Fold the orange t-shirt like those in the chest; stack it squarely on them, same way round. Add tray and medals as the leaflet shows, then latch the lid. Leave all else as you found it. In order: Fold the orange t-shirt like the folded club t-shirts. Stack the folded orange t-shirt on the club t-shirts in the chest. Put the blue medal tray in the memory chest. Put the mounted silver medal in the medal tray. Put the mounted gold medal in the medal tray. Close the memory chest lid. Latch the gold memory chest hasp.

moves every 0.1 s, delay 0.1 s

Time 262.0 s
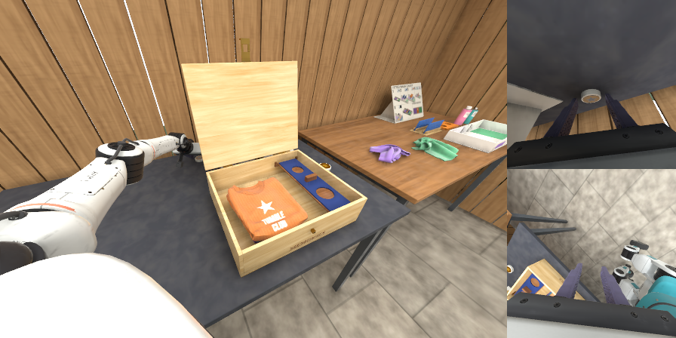C535 R585567258496597525454521413046e622524179 L426621453502571571400500502066e425553333 E535535

hold
hold
hold
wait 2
L499499501
hold
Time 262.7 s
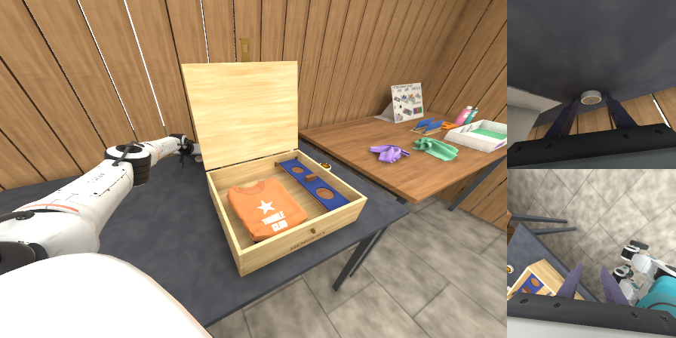C535 R585567258496597525454521413046e622524179 L426622454501571571400500502066e428555333 E535535

hold
hold
L501499500500500500495
hold
hold
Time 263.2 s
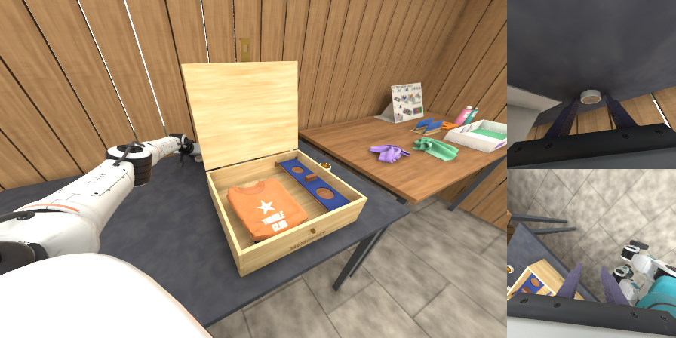C535 R585567258496597525454521413046e622524179 L426621454501571571400500502066e428555333 E535535

hold
L499501500500500500495
L499500500500500500495
L500500500500500500495
L500500500500500500495
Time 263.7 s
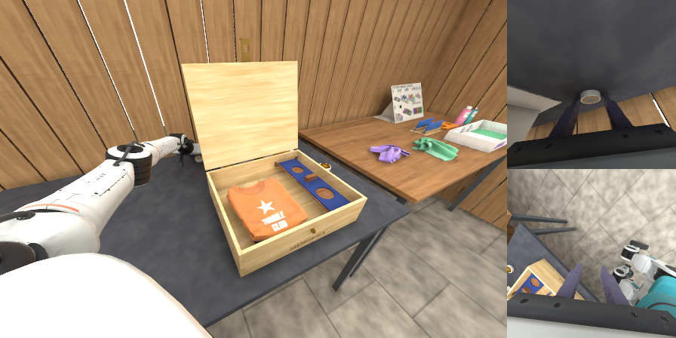C535 R585567258496597525454521413046e622524179 L426621454501571571400500502053e429555333 E535535

L500500500500500500495
L501500500500500500495
L500500500500500500495
L500500500
L500500500500500500495
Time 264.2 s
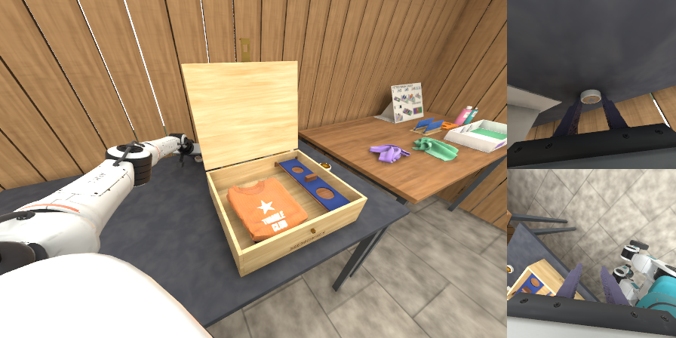C535 R585567258496597525454521413046e622524179 L426621454501571571400500501047e428555333 E535535

hold
L500500500500500500504
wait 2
L499492495
L498484488
L495478478
L495475472
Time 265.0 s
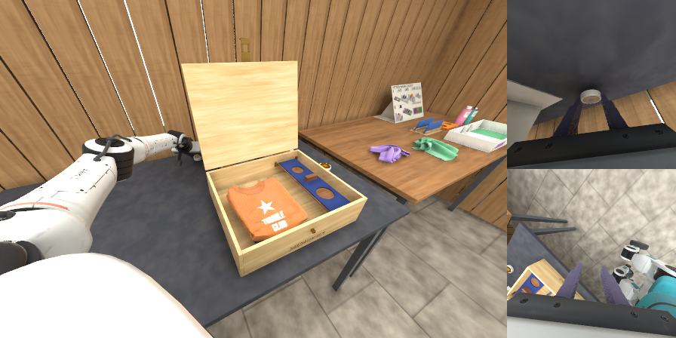C535 R585567258496597525454521413046e622524179 L425617450501570571400500501046e420550332 E535535

L493475467499500499500
L490477465498499500500
L488479463498498500500
L487481462498498500500
L487482462
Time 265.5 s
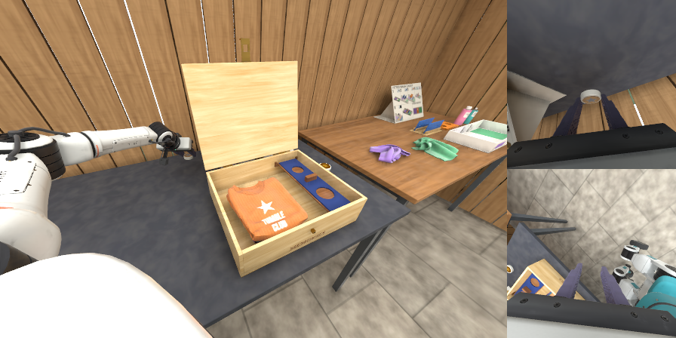C535 R585567258496597525454521413046e622524179 L420604432499571570400500499046e396540317 E535535

L488482462498499499500
L491483461497498499500
L494483460
L496483459497499500500
L497483459e486508472
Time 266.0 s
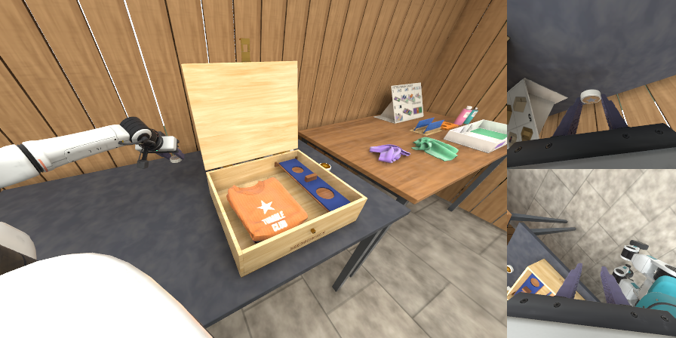C535 R585567258496597525454521413046e622524179 L415595410498573568400501496046e382542300 E535535

L498483460497500500500e488511473
L499484459496500500500
L502485458496499500500
L504486459496500501500
L509487460497502500500
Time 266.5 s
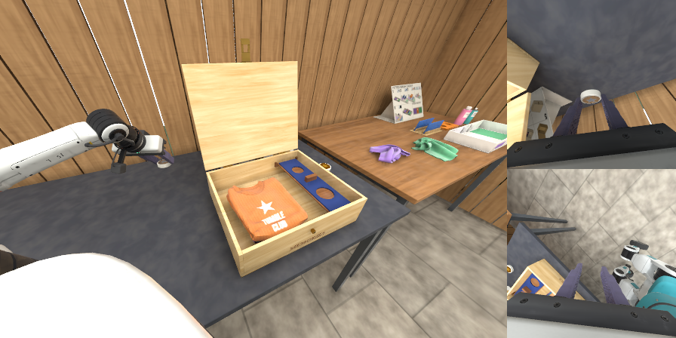C535 R585567258496597525454521413046e622524179 L416586387497577564400500495046e375546284 E535535

L515489461497504500500
L525490467497506500500e498504492
L535492476498509500500e500502502
L541493484499510500500e504498514
L544495488499510500500
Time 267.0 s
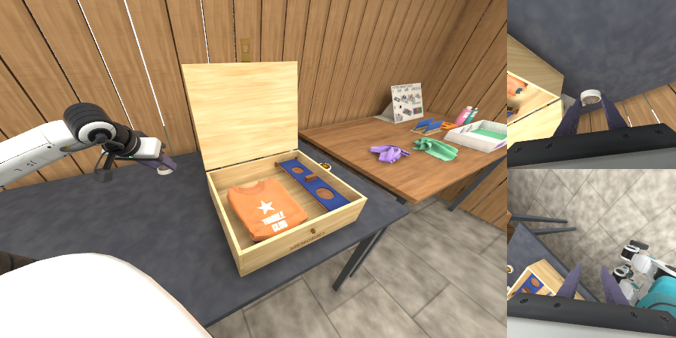C535 R585567258496597525454521413046e622524179 L429581370504579562400500506046e373548277 E535535

L545495492500509500500
L545496496500508500500
L546496498500509500500
L545497500500509500500
L545499503500509499500
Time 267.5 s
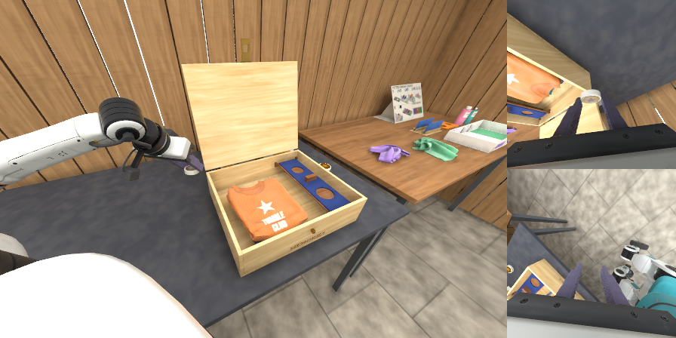C535 R585567258496597525454521413046e622524179 L453578367514579560403500523046e378544292 E535535

L545500506500509499500
L545500507501510499500
L544500508502509499500
L544501510502509499500
L544501511502509499500
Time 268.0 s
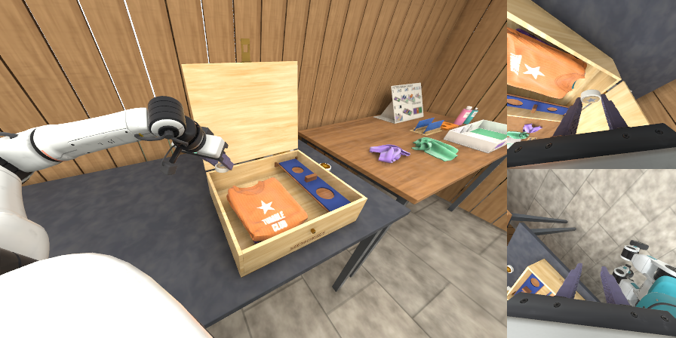C535 R585567258496597525454521413046e622524179 L478578370524578558408500539046e389539310 E535535

L544501511502509499500
L543501512502508499500e526492522
L542502513502508499500
L542502515502508498500
L542504516502508498500
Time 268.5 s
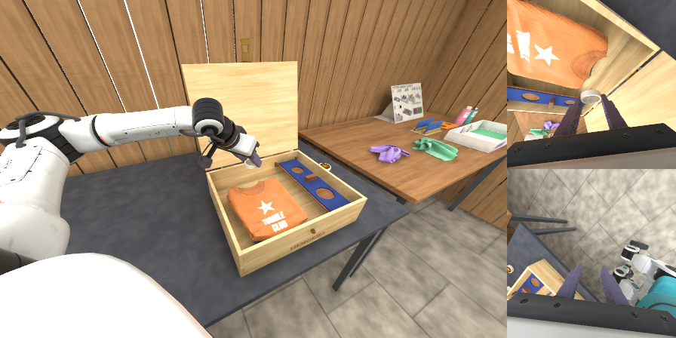C535 R585567258496597525454521413046e622524179 L502580377534576555415500553046e404535323 E535535

L541503517502508499500
L540504518502507499500
L539505520502506498500e531499513
L538508521502506498500e530499511
L537510521502505498500
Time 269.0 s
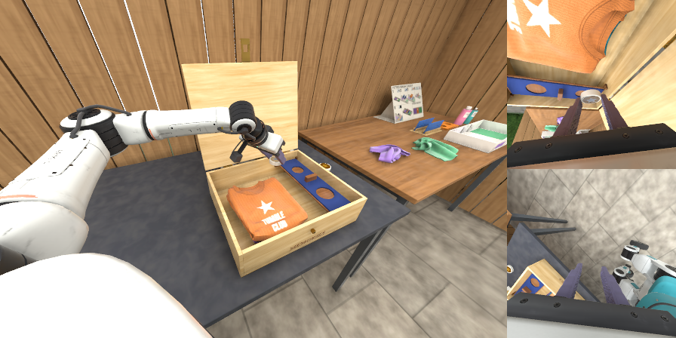C535 R585567258496597525454521413046e622524179 L525582387543574552423500564046e421534332 E535535

L536513520502505498500
L535515521502505498500
L532520520502504498500
L529524519
L522523515501501499500
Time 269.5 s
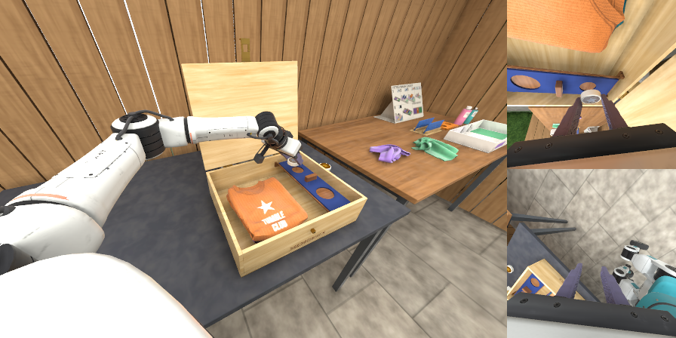C535 R585567258496597525454521413046e622524179 L544592398550571550429501570046e439538337 E535535

L515518510
L507511506
hold
hold
hold
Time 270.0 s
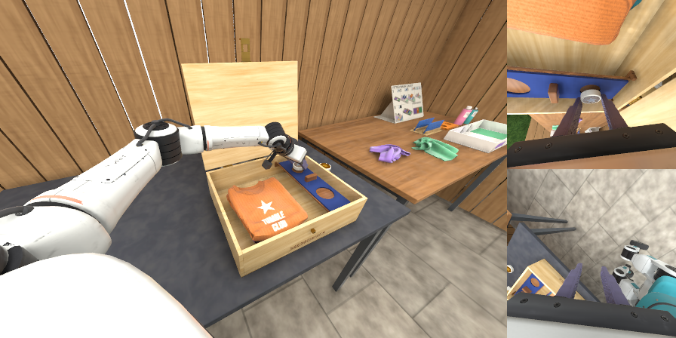C535 R585567258496597525454521413046e622524179 L550599402550571550429500571046e448543337 E535535

L499500500
L499502499
L499504499
L500505499
L500505500
L500505500
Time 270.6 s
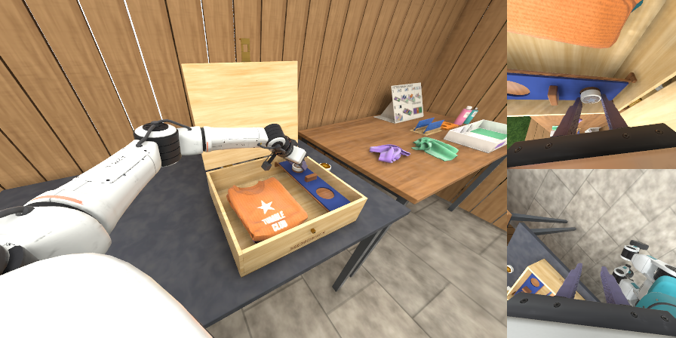C535 R585567258496597525454521413046e622524179 L550600401550571550429500571046e448543337 E535535

L500505500
L500504500
hold
hold
hold
L499500500500500500510
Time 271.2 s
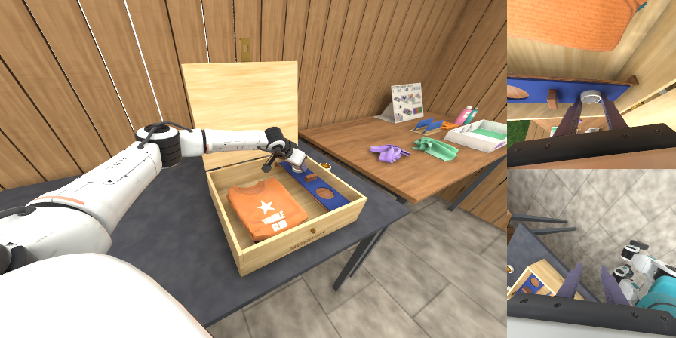C535 R585567258496597525454521413046e622524179 L550602402550571550429500571046e448544337 E535535

L499500500500500500514
L500500500
hold
hold
L500499500
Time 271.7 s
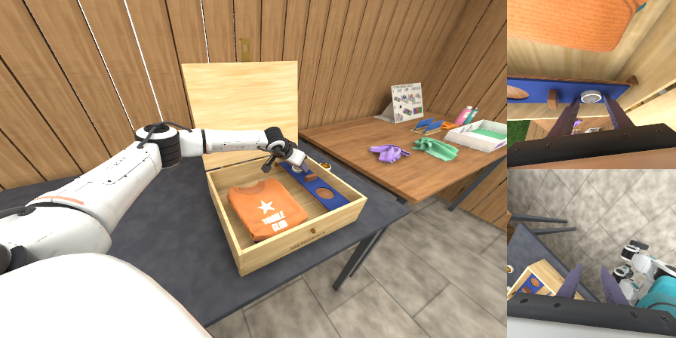C535 R585567258496597525454521413046e622524179 L550602401550571550429500571060e448544337 E535535

L497492497
L493482493
L488474488e483485500
L483469484500499500497e477482498
L478472479500499500497
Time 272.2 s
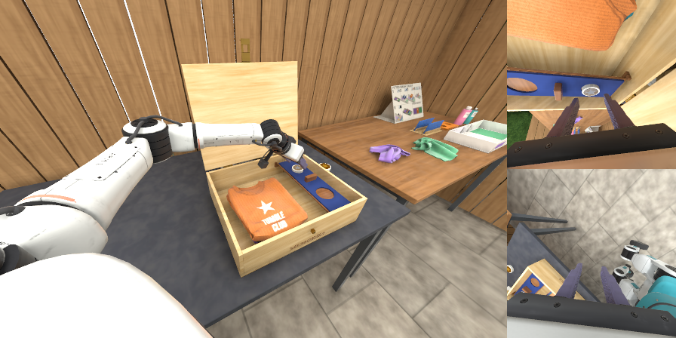C535 R585567258496597525454521413046e622525179 L546594398550570550429500571060e443541337 E535535

L474477476501498499500
L471480475501498499500
L471482474500498499500
L471484473500498499496
L471485472501498500500
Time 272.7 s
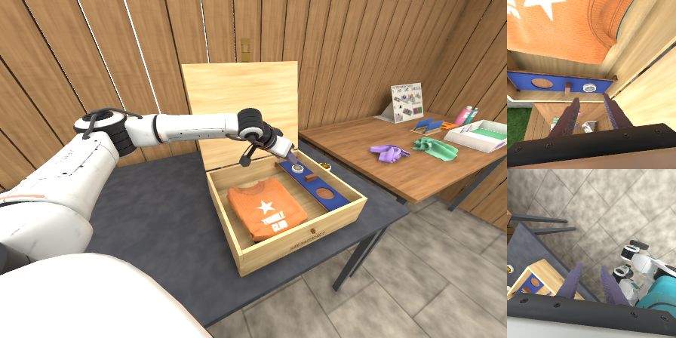C535 R585567258496597525454521413046e622524179 L531581384550568554427500568053e425536334 E535535

L473484471501498500497
L475483470501498499495e474494487
L478483469501497499496
L482482467502497498495
L486482465502497498496
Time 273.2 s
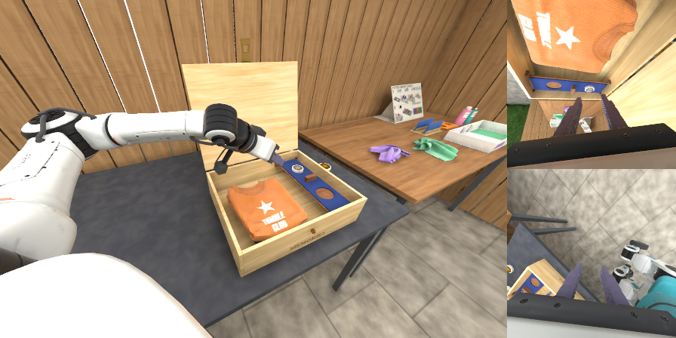C535 R585567258496597525454521413046e622524179 L517572367549565558423500564043e410534327 E535535

L488484465502496498496
L492487470502497499500
L495491479501498499500
L498495489
hold
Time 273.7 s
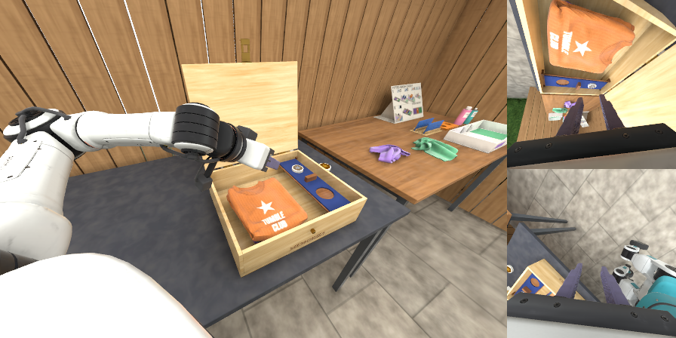C535 R585567258496597525454521413046e622524179 L512565352548561563420500560039e407533325 E535535

hold
hold
L500500500
hold
L500500499
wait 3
B500500496
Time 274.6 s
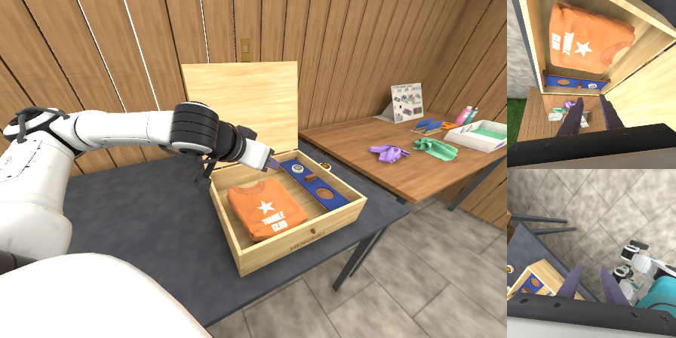C535 R585567258496597525454521413046e622524179 L512564352548562563420500560039e407532325 E535535

B500500486
B500500471
R501500499 L502500500 B500500456
B500500444
B500500436
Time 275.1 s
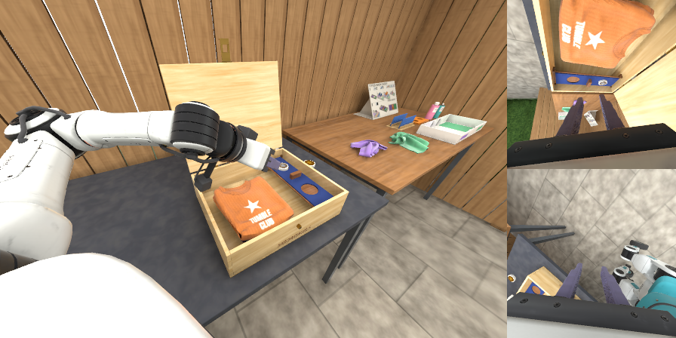C535 R585567258496597525454521413046e623524182 L512564352548562563420500560039e405532323 E535535

R500500499 B500500432
B500500430
L501500499 B500500432
B500500438
L500500500 B500500448
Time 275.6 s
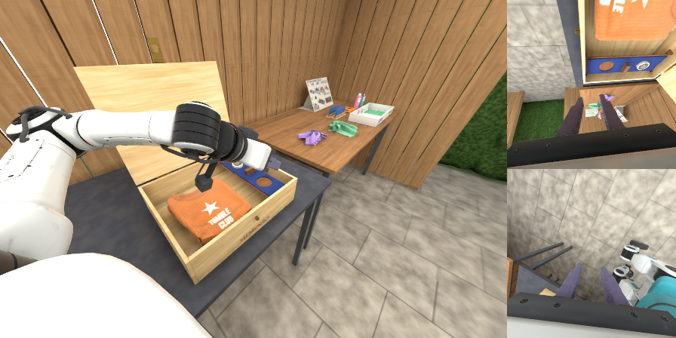C535 R585567258496597525454521413046e623525182 L513564352548562563420500560039e405532323 E535535

B500500460
R499500501 L498500500 B500500474
B501500489
L498500501 B507500498
R500500501 B520500501
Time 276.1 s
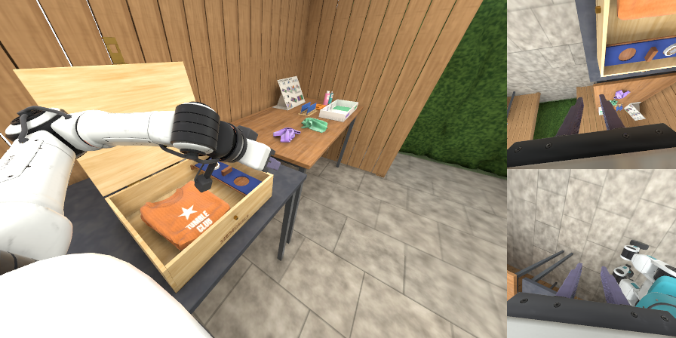C535 R585567258496597526454521413046e622525179 L512564352548562563420500560039e407532325 E535535

L501501501 B535500500
B547500500
B555500500
B558500500
B555500500
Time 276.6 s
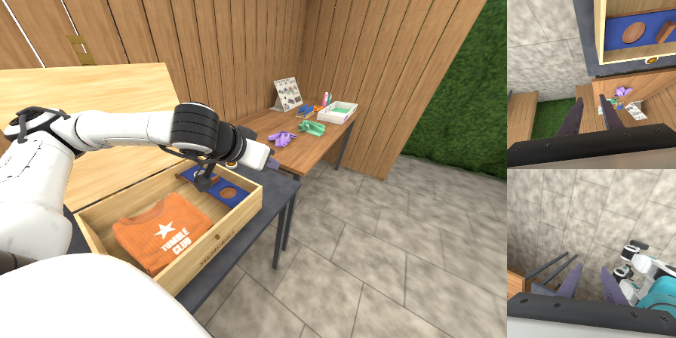C535 R585567258496597525454521413046e621525176 L512564352548561563420500560039e405533322 E535535

B548500500
B537500500
B523500500
hold
B500500505
